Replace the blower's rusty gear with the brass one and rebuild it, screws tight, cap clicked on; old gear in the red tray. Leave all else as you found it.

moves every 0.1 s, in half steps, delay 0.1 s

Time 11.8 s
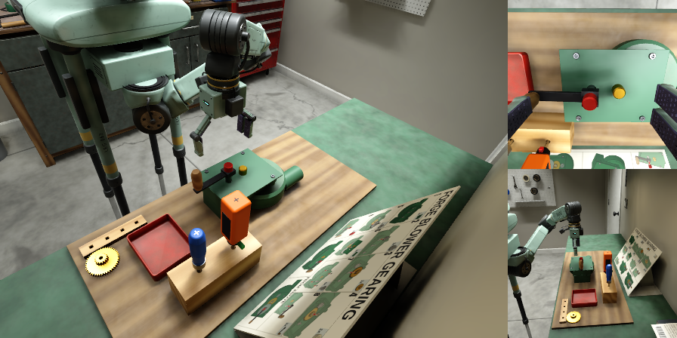C543 R489606382500600500574500568120e503580464

hold
R500494500
R500482500e500482500
R500466500e500464500
R500452500e500452500
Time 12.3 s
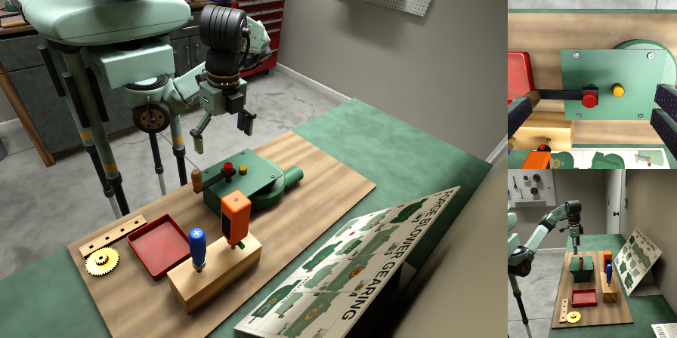C543 R489603382500600500574500568120e502579464

R500446500e499452498
R500448500e499452498
R500456500e500456500
R500466500e501460502
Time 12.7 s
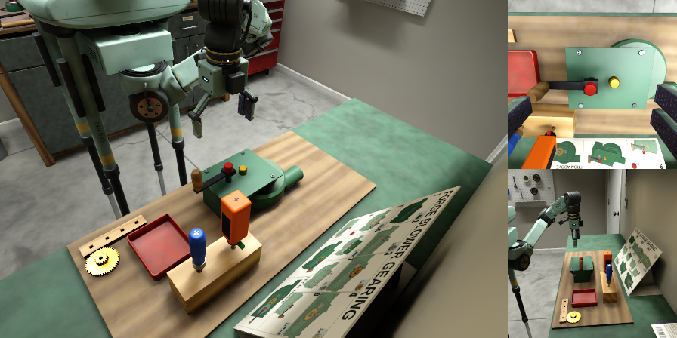C543 R489591382500600500574500568120e502567463

R500482500e503474503
hold
hold
hold
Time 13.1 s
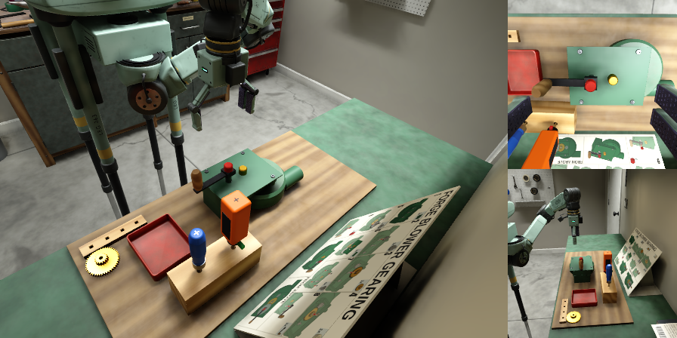C543 R489589382500600500574500568120e503563464

hold
R499500498500490500500
R501502497500480500500
R503504495500470500500
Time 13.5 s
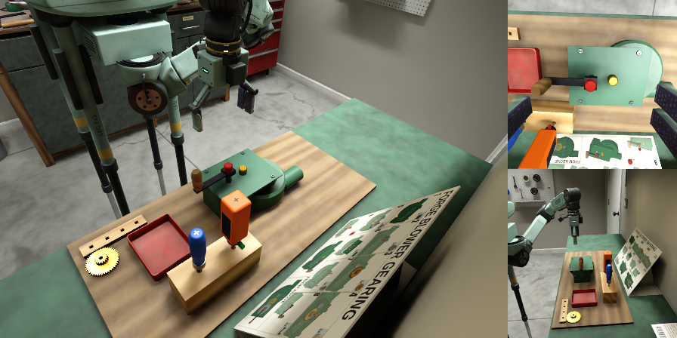C543 R489589382500600500570500571120e503563464

R503504495500464500500
R503504495500462500500
R503504495500462500500e501502497
R502504493500462500500
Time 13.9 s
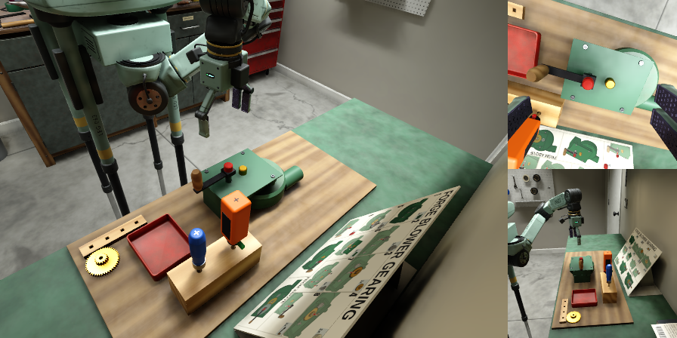C543 R489590381500600500550500587120e500560465

R502506493500462500500e499498498
R501504496500462500500e505506496
R501504496498462501500e507510496
R503506495500462500500
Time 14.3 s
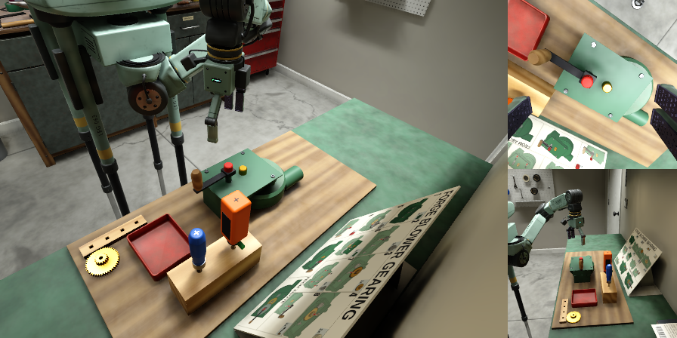C543 R490591380500600500520500598120e501561464

R503506495500460500500e501500496
R503504495500460500500e508510491
R504506492500462500500
R502506493500462500500e499496498
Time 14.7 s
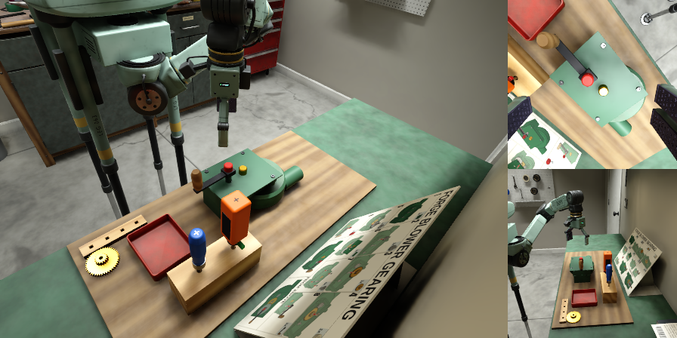C543 R490592378500600500491500600120e501561463

R501504496500462500500e506506494
R503504495500462500500
R505506494500462500500e497496499
R503504495500462500500e506508494
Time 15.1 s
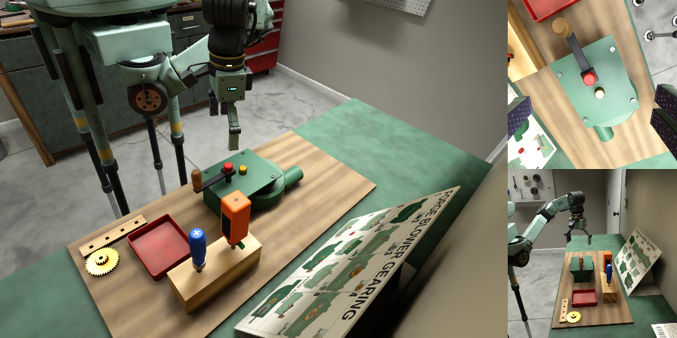C543 R491593377500600500463500593120e501561462

R501504496500462500500e508512493
R502506493500462500500
R503504495500466500500e501500497
R501502496500472500500e507508496
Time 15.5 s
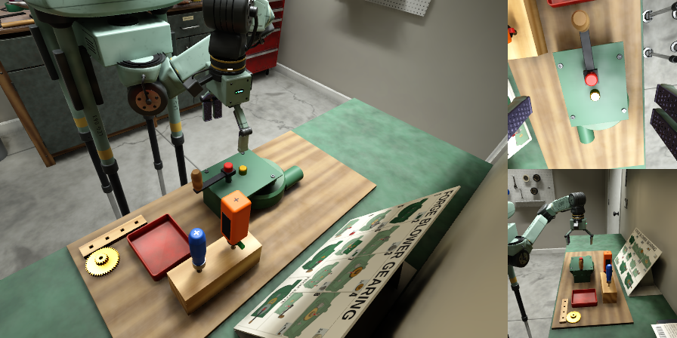C543 R491594376500600500442500581120e502562461

R501504497500480500500e509512495
hold
R500500500
hold
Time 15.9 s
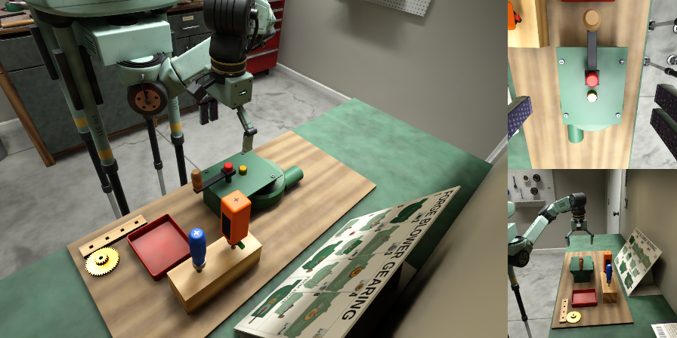C543 R491595376500600500432500574120e503563460

hold
R503520501500500500460
R505542503499500498460
R506560505500500500460
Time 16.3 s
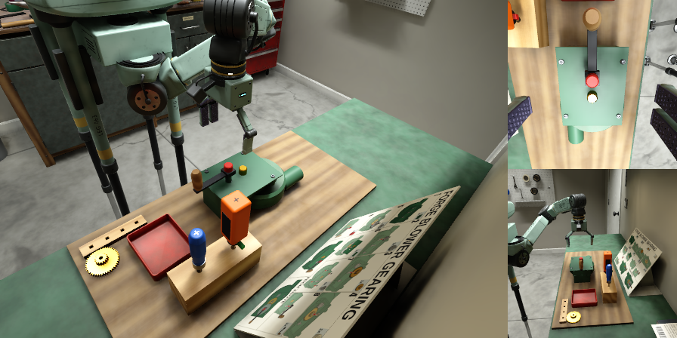C543 R492597376500600500432500574119e504564460

R505566503498498501460
R503564503498498501460
R503550501500500500460
R500538500500500500460
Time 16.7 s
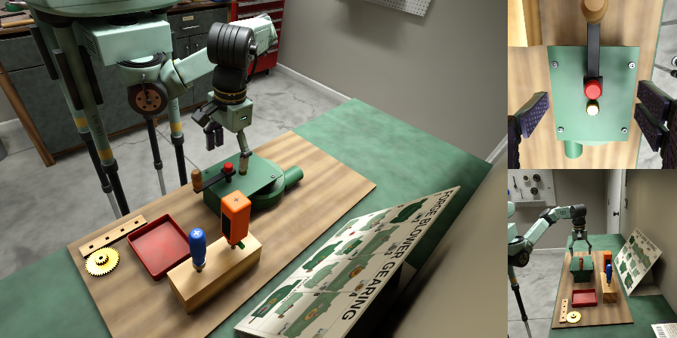C543 R493612377500600500432500573084e507571463

R500528500500500500460
R500516500500500500468
hold
hold
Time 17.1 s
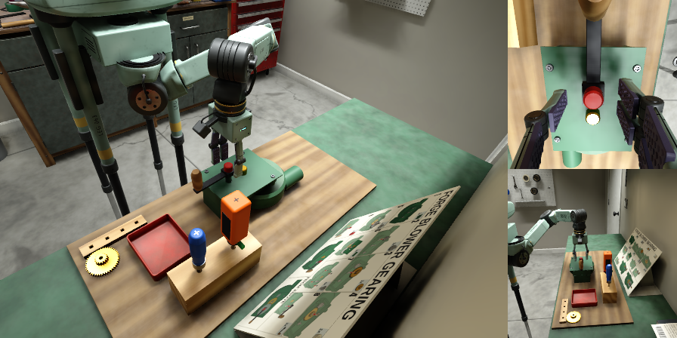C543 R493616377500600500432500573051e507573464

R500500500500500500460
R500500500500500500460
R500500500500500500461
hold
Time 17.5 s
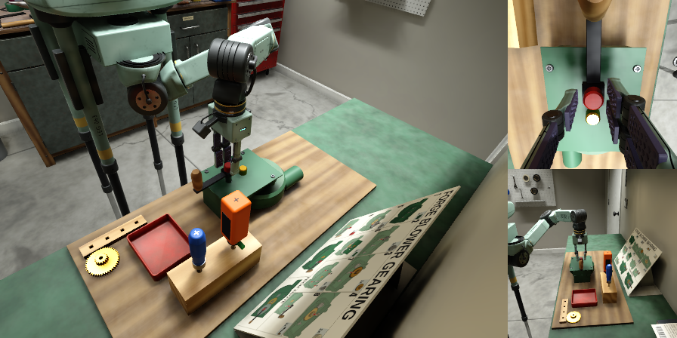C543 R492616376500600500432500573028e508573464

hold
hold
hold
hold
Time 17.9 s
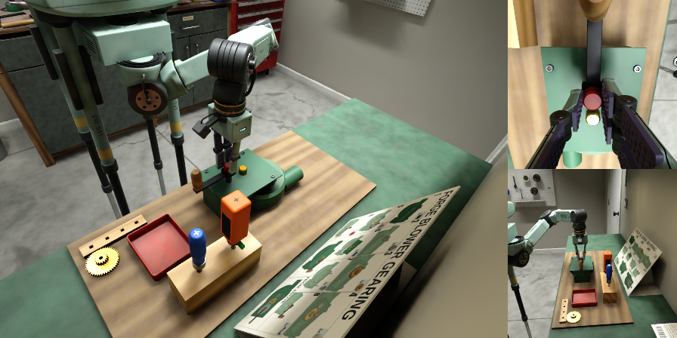C543 R492616377500600500432500573020e508573464

hold
hold
R500486500
R498476501
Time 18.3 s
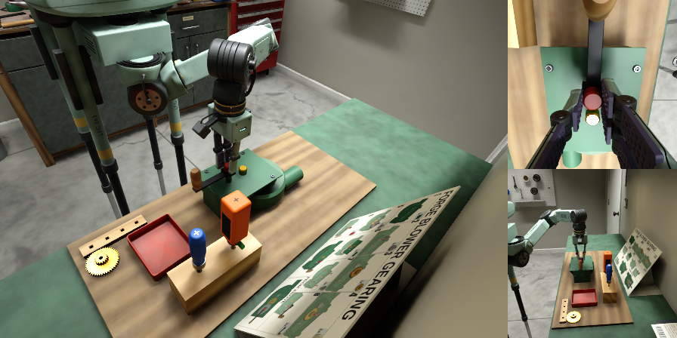C543 R493615377500600500432500573020e507572464

R485474505
R465484509
R439500513
R418514513
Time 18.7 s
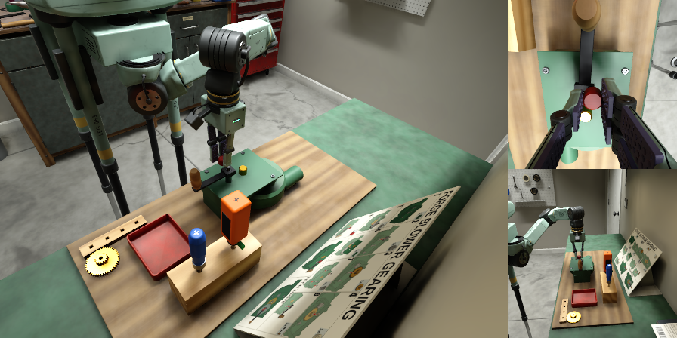C543 R485612378500600500432500573020e506570464

R409536505e509508481
R411556496e521526460
R427578487e523528453
R444592482e527542446
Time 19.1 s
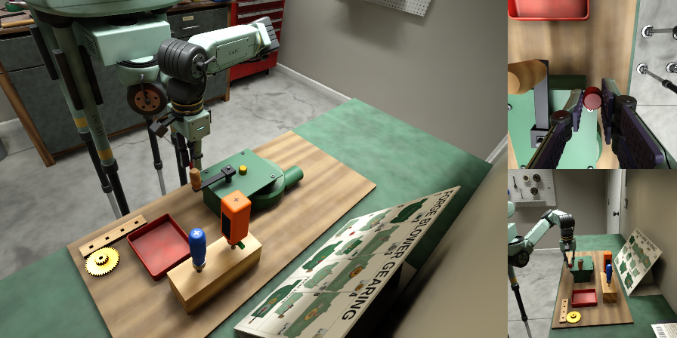C543 R469620378501600500432501573020e508571460

R460600479e531560444
R473600479e525558452
R486584483
R493564492
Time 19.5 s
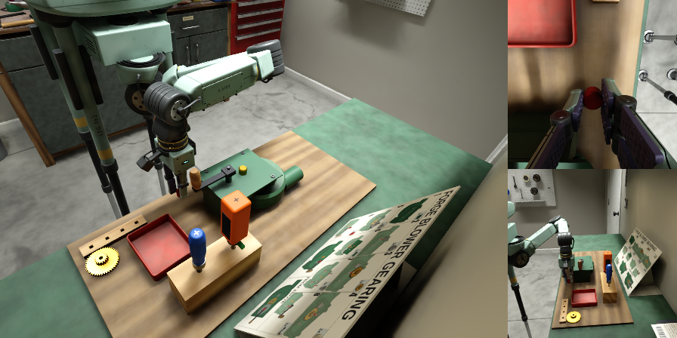C543 R462640374500600501432500573020e513581449

R499544496
R500530500
R500514500
R500506500500500500522
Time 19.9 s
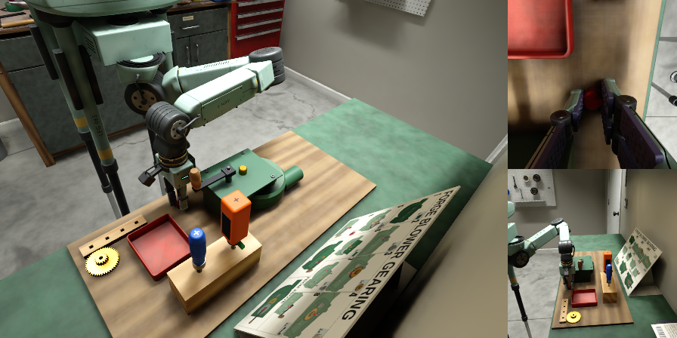C543 R461649373500600500432500573020e514585446

hold
hold
hold
hold
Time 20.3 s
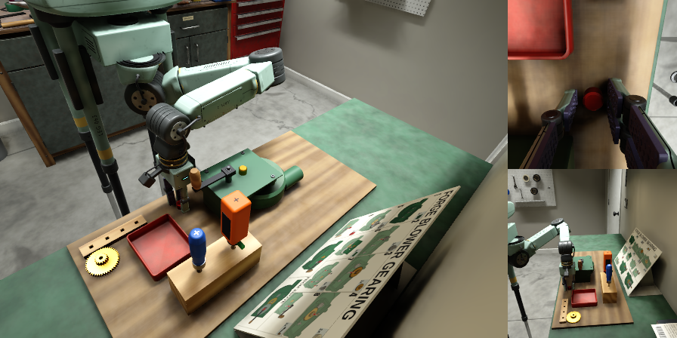C543 R461649373500600500432500573038e514585446

hold
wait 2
R500472500500500500503
R503440503
R507412510501500497500
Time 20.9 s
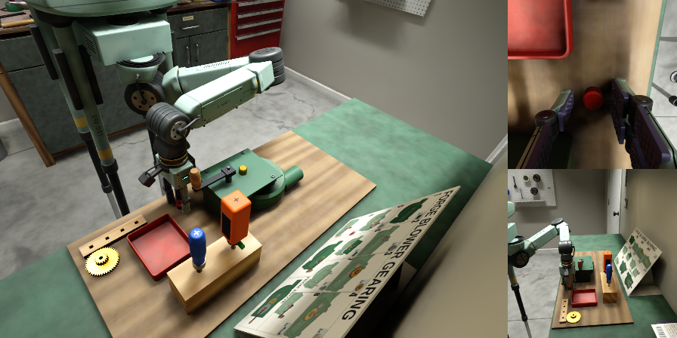C543 R461646373500600500432500573044e514583447

R514400517503500497500
R528398523505500496500
R545404524505500496500
R567414519505500496500
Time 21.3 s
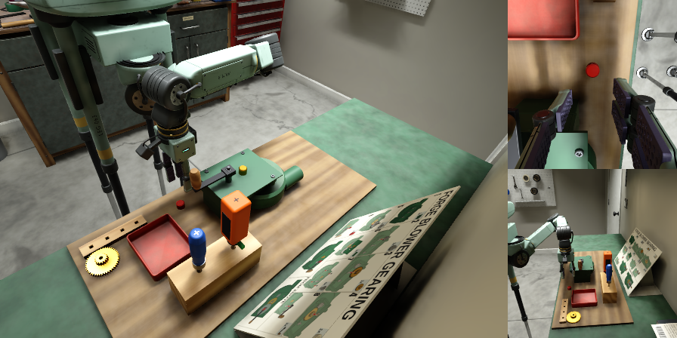C543 R466625377502600502432500573045e511575453

R581424512505500496500
R590440501505500496500
R590454493505500494500
R578466488
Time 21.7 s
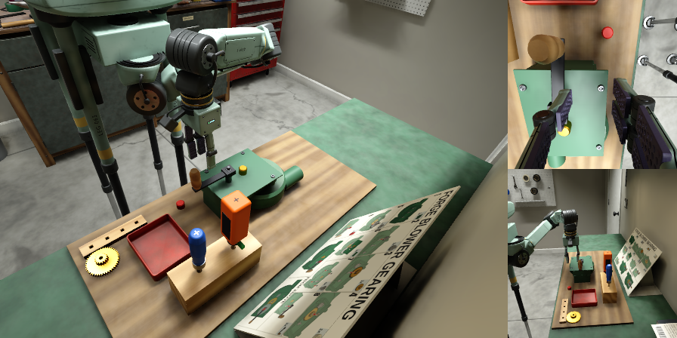C543 R480612379504600504432500573045e509574458

R557478487
R531490492
hold
R502500499501500497500
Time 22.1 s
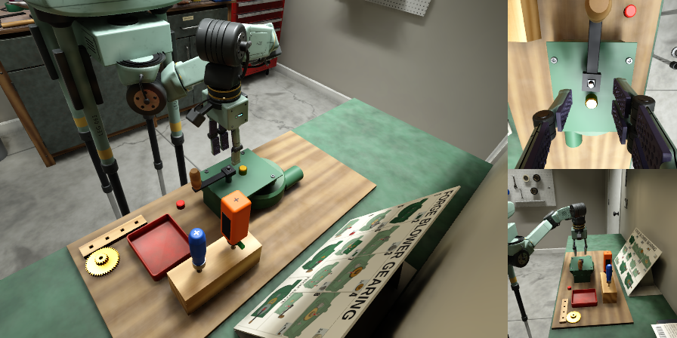C543 R492607377505600505432500573045e509574457

hold
R500502500500502500500
R497512499498508501500
R497524497498514501500
